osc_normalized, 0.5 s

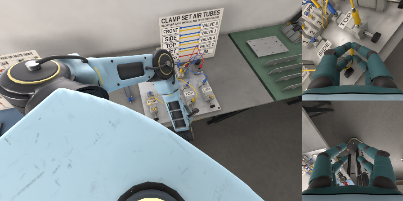R 444 -546 354, -8 12 -99, -83 -56 0, 25, tips 19 -20 131, 19 21 131, -19 20 131, -19 -21 131. L 393 6 56, 72 23 -65, -2 -93 -36, 0, tips 19 3 132, 19 -8 133, -19 -8 133, -19 8 133. Base. Head 35 67. Camera 101 31 715, 32 23 -92, 58 -81 0

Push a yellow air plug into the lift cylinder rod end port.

[0.000, 0.000, 0.000, 0.000, 0.000, 0.000, 0.56, 0.000, 0.000, 0.000, 0.000, 0.000, 0.000, 0.000, 0.000, 0.000, 0.000, 0.000, 0.000, 0.003, -0.028, 0.090, 0.000, 0.000, 0.000, 1.00, 0.000, 0.000, 0.000, 0.000, 0.000, 0.000, 0.000, 0.000, 0.000, 0.000, 0.000, 0.000, 0.000, 0.000, 0.000, 0.000, 0.000]
